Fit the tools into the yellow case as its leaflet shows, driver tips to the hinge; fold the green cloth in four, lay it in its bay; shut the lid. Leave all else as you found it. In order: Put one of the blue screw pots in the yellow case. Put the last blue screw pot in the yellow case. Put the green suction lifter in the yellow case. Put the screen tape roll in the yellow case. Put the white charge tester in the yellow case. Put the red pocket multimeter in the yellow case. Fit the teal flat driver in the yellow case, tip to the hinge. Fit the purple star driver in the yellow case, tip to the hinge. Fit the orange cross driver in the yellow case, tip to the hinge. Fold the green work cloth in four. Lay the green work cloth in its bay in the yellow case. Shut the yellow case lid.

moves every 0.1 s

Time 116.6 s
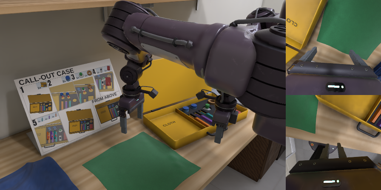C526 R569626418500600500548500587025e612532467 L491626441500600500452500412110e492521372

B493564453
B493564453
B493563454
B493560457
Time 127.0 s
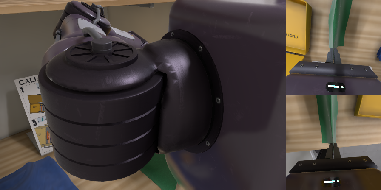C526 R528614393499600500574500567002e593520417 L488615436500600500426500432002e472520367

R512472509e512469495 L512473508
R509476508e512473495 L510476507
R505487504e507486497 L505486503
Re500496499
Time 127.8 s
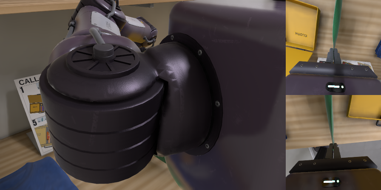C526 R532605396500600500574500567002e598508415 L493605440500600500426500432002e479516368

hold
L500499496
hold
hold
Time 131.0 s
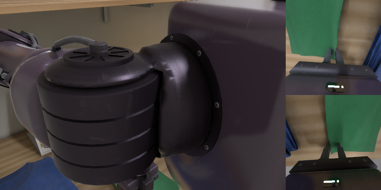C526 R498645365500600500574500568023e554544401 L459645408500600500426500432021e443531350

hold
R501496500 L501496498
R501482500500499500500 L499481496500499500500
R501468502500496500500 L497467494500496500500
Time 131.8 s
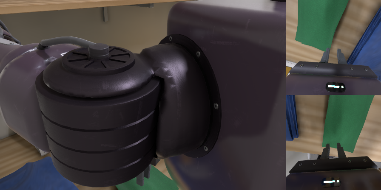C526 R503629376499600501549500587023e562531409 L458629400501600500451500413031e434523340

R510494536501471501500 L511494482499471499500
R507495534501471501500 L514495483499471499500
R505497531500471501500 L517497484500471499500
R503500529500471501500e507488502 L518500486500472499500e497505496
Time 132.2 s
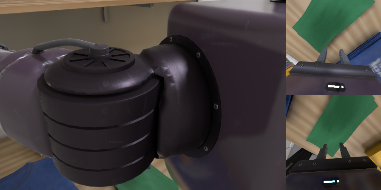C526 R505627391497600500505500600040e570524412 L463627393503600500495500400040e430526334

R500503528500471501500 L520503488500472499500
R499505525500471501500 L521506489500471499500
R498508523500471501500 L522508492500471499500
R496509520500471501500 L522509493500471499500
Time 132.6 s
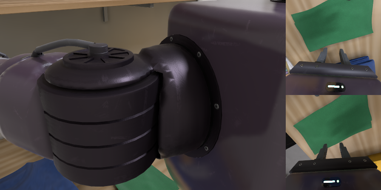C526 R505629403496600498461501592040e571521412 L472630389504600502538500408040e429530334

R496509517500473501500e489497496 L522509495500472499500
R496508514500476501500 L519508497500476500500
R498504508501485501500 L512504498500486500500
L505501499
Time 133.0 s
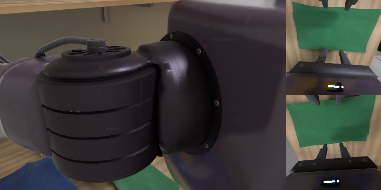C526 R503633409496600496434500575040e567520411 L480633388504600503566500425040e431535336

hold
hold
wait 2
L501499500
R502500499 L501499501
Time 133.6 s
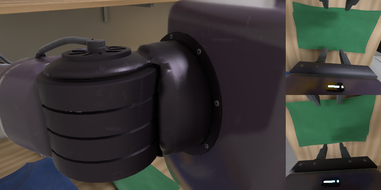C526 R503633409496600497432499574040e567520411 L480633388504600503567500426040e431535336

hold
hold
R503509500 L501509500
R505518502 L502519500
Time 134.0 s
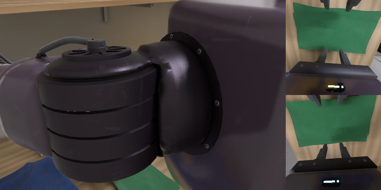C526 R503634409496600497432499574040e567521411 L480634388504600503567500426040e432536336

R505523502 L502523500
R504523502500501500500 L501523500
R503518500 L501518499e504507504
R502512500500500500500 L501512499
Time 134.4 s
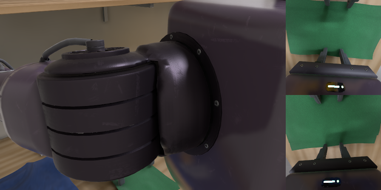C526 R504645410496600496433500574040e566528411 L480645388504600503567499426040e434540338

R501506500 L501506500
hold
hold
hold
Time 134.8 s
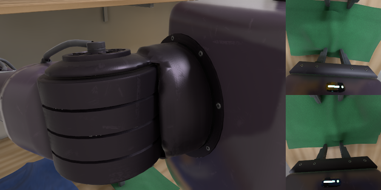C526 R505646410496600497433500574040e566529411 L480646389503600503567500426040e434540338

R501502499
R501503499500500500490 L501503498500500500490
R501503499500500500490 L501503498500500500490
R501503499500500500490 L501503498500500500490
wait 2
R501503499500500500490 L500503499500500500490
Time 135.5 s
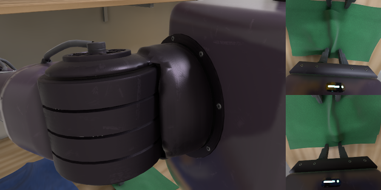C526 R504646410496600497433500574031e565529410 L480646389503600503567500426030e434541339

R501503499500500500490 L500503499500500500490
R501503499500500500490 L500503499500500500490
R502503499500500500490 L501503499500500500490
R502503499500500500490 L501503499500500500494
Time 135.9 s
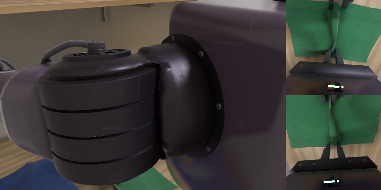C526 R504646410496600497433500574021e565529410 L480646389503600503567500426012e434541339

R501503499500500500490 L500503499500500499494
R502503499500500500490 L500503499500500499494
L501503499500500500500
R501503500500500500494 L501503498
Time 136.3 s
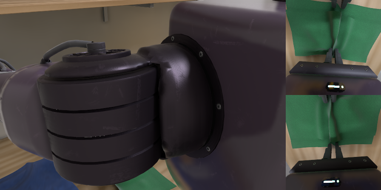C526 R505646410496600497433500574012e566529410 L480645389504600504567500426008e434541338

R501503500500500500494
R501503500500500500494
hold
hold
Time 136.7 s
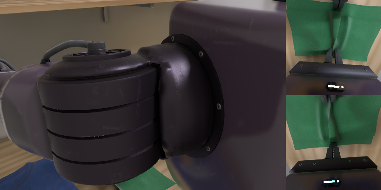C526 R504646410496600496433500574002e565529410 L480645389504600504567500426008e434541338

R502503499
hold
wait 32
R502488499 L501488498
R502472499e505480502 L501473498
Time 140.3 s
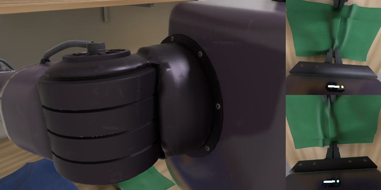C526 R505644410496600496433500574001e566528411 L480644388504600503567500426004e433540338

R501463500500500500495e506474502 L501465499
R501463498e506476501 L501463498
R501463498 L501462499
R502464499 L501463500
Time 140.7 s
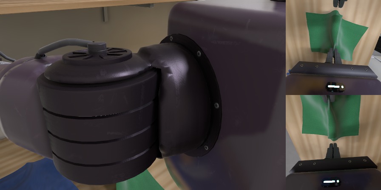C526 R505628410496600497433500574001e570516412 L480627388504600504567500426004e431532336

R501464500 L501464500e498479499
R502464500 L502464500e500469501
R508466499 L508466499e506466506
R515471499501500501500 L516470499501501501500e510467509
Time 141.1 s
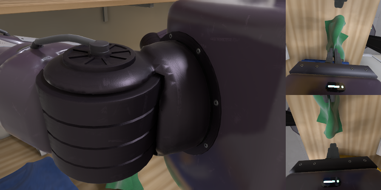C526 R506612410496600497433500574000e575507411 L481612389504600504567500426004e431519336

R526481500501501501500 L525480500e514474514
R533490500501501501500 L532490501501501501500e519487521
R536497500502501502500 L535498501501501502500
R536500500 L536500501502501501500
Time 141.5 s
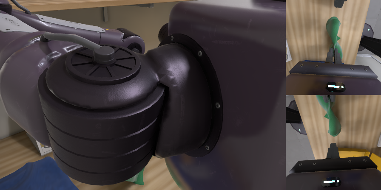C526 R519606410494600499434496575000e590502413 L494606389502600506566503425004e438512343

R536501500501501501500 L536500500502501501500
R535501499502501501500e533497498 L535500500502501501500e527494523
R531500499502501501500 L531500500e527487519
R526500499 L524500500501501501500
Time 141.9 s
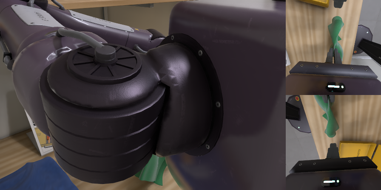C526 R534607411492600502435493576000e605501412 L509607390500600508565506424004e449510353

R514500499 L513500499
R503499499500500500500
L498499499
hold
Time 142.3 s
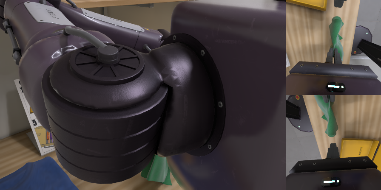C526 R538607411491600502435493576000e609502412 L513607390500600508564507424004e452509355

R500500499
hold
hold
hold
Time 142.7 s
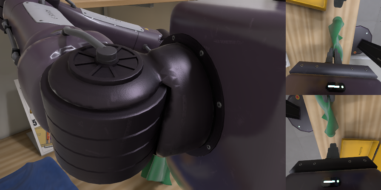C526 R538607411491600502435493576000e609502412 L513607390500600508564507424004e452509355

hold
hold
hold
hold
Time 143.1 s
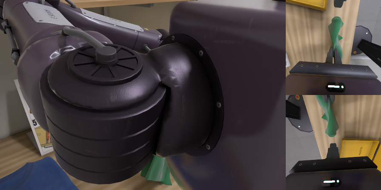C526 R538607411491600502435493576000e609502412 L513607390500600508564507424004e452509355

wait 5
R500499499500500500540
R500499499500500500540
R500499499500500500540
R500499498501500500540
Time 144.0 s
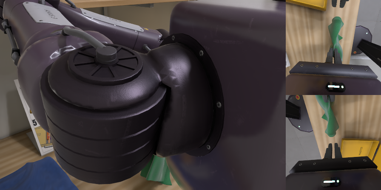C526 R538607411491600501435493576015e609502412 L513607390500600508564507424004e451509355

R499499498501500500540
R499500499500500500540
R500500499500500500532
hold
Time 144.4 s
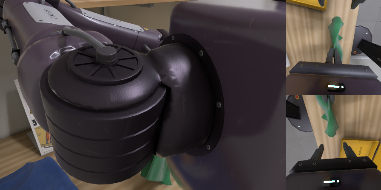C526 R538607411491600502435493576072e609502412 L513607390500600508564507424004e451509355

hold
hold
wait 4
R499499499
hold
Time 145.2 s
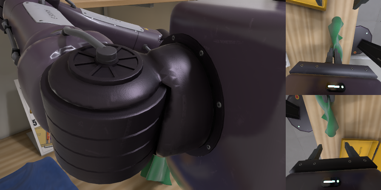C526 R537607411491600502435493576075e609502412 L513607390500600508564507424004e451509355

hold
R498505497495500505504
R495511495489500510500
R495513495488500512500
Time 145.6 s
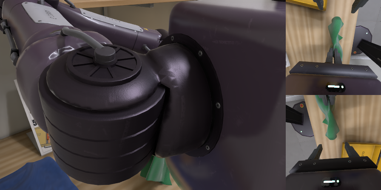C526 R536609410484599494436494576075e613506412 L513607390500600508564507424004e451509355

R495512495488499512500
R495511494488499512500e521527499
R495511494488500511500
R495511494488500511500
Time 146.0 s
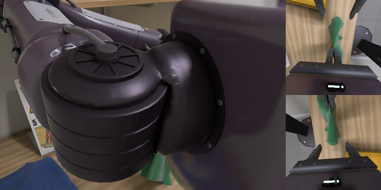C526 R534616408465590473436498577079e622516411 L513607390500600508564507424004e451509355

R494511495488499512500
R494511495489499512500
R495509495489500511500
R497505497493500507500
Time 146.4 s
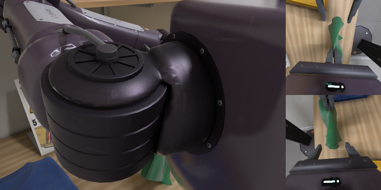C526 R532621406452577459435501576079e626524411 L513607390500600508564507424004e451509355

hold
hold
R500499498
hold
hold
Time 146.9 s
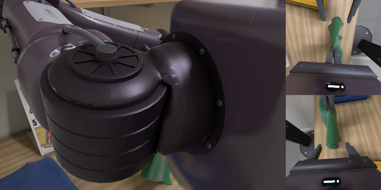C526 R532621406451576458435500576079e626525410 L513607390500600508564507424004e451509355

R501496500500500500508 L500495499
R502493501 L499490499
R503492501 L499487498
R503492501 L500487498
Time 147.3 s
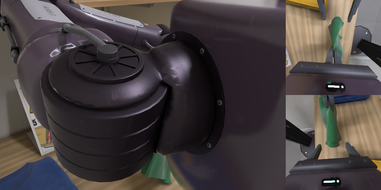C526 R533618407451576458435500576087e627524410 L513603390500600508564507424004e451508354

R503492501 L500487499e501490497
R503492501 L500487499e504486497
R502493501 L500488498e504486497
R502493501 L500489499e503488497
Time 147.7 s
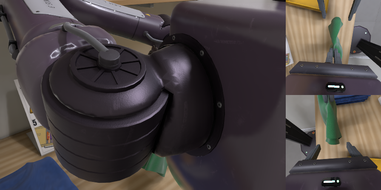C526 R534615408451576458435500576087e629523409 L513598390500600508564507424004e452502353

L499494499
R500498499
L499499498
hold
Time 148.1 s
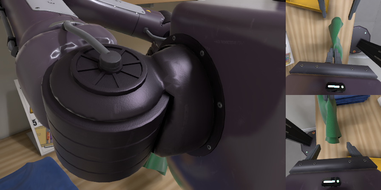C526 R534614408451576458435500576087e630522409 L513596390500600508564507424004e452500352

hold
hold
hold
R500500498 L499500498
hold
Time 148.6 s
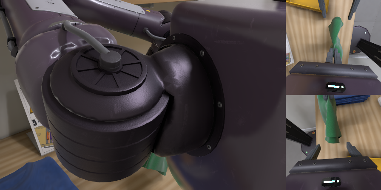C526 R535614408451576458435500576087e630523409 L513596390500600508564507424004e452500352

hold
hold
hold
hold
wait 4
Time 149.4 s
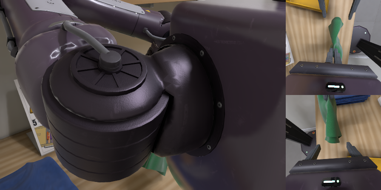C526 R535614408451576458435500576087e630523409 L513596390500600508564507424004e452500352

R506492504503501496500 L500504499
R513484509506501493500 L500509499
R513482510507501492500e501481498 L499511498
R510486508507501492500e498483499 L499511498
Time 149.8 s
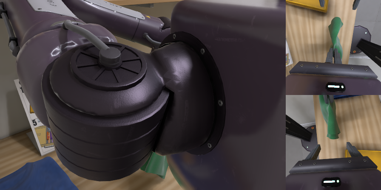C526 R540608412458584466437500577087e632517407 L513600390500600508564507424004e452502353

R506490506507500492500 L499512499
R504493503507500491500 L499512499
R500495501506502492500 L497511499
R497498499505503492460 L495511499
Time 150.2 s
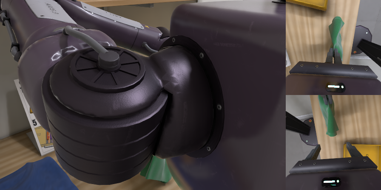C526 R541606414468591475438500579087e629513408 L512606390500600508564506424004e452506354

R493499499505503492460 L492511501
R490499499506504493460 L488511502
R488500499506504493500 L485512502e495504498
R486499499505503493500 L484512503
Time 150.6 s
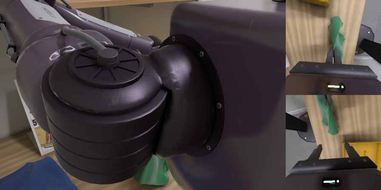C526 R536606414478596484443500582069e621509411 L506611391500600508564507424004e450508353

R486499499505503492464 L484512503
R486500499505503493500 L483514503
R484502499504503495500 L483516503
R483505499502503497500 L483518503500501499500
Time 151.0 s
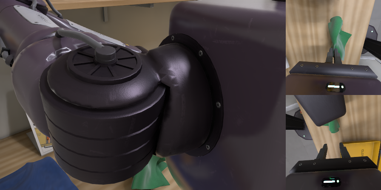C526 R529607414486599491447500585040e608507413 L499619393500600508564506423004e446511352

R481510498501503498500 L482521505499502498500
R478514498502503498500 L481523506499502499500
R477517498502503497500 L480524506499502499500
R477519498501503498500 L480524505499502498500e497512499
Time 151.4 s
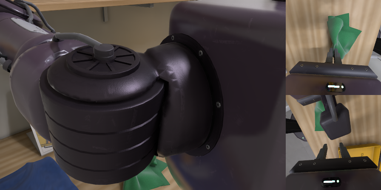C526 R519614414490599494451500587040e595510415 L490629396503600506562503421004e443517350

R478520498501503498500 L480524504e497511499
R480520498502503498500 L482522505500502499500e497512499
R483518497502503498500 L484519504499502499500e500511501
R486516497502503498500 L487515504499502499500e500510501
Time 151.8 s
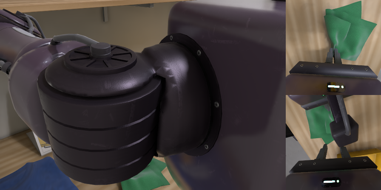C526 R512622413493600496454501589040e582516415 L483638398505600505560501420004e442522350

R489514498501503499500 L490512503e499511500
R492513498 L491510502e498513499
R494511498 L494508501e498513499
R496509498501501501500e495506500 L495506501e499509499
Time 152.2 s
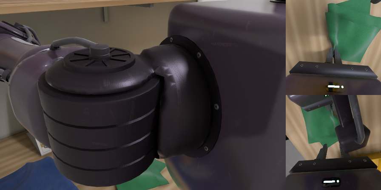C526 R507629413494600497457500590040e576521414 L478643400505600504559500419004e441527349

R498505498e494502499 Le500505501
R500501499500500500500
L500501499
hold
hold
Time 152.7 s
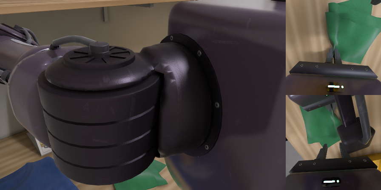C526 R507630412494600497457500590040e575521414 L478644400505600504559500419004e441528349

L501499499
R501499500
hold
R501499500
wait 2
R497508503500497499494
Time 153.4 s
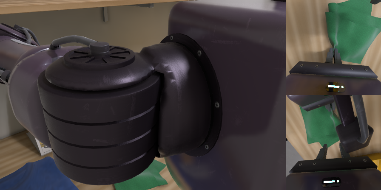C526 R507629413494600497457500590040e575521414 L478644400505600504559500419004e441528348

R492516506501494498500
R489519506501493498500
R490519506501493498500
R493521504502494499500
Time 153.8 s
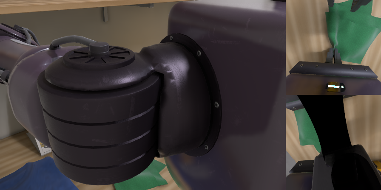C526 R503637415497600497450501586034e566526411 L478644400505600504559500419004e441528348

R496521503501496500500
R498517502
R500512500501500500500
R501507499
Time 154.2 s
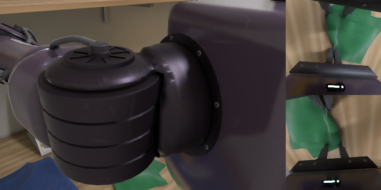C526 R501645417498600499445500584034e562531409 L478644400505600504559500419004e441528348

R502503499500500500500
hold
hold
hold
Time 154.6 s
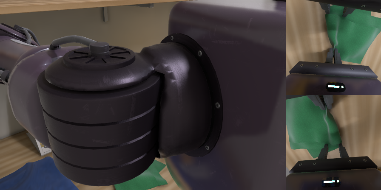C526 R501645417498600498445500584034e562532409 L478644400505600504559500419004e441528349

R501502499500500500490
R501502499500500500490
R501502499501500501490
hold
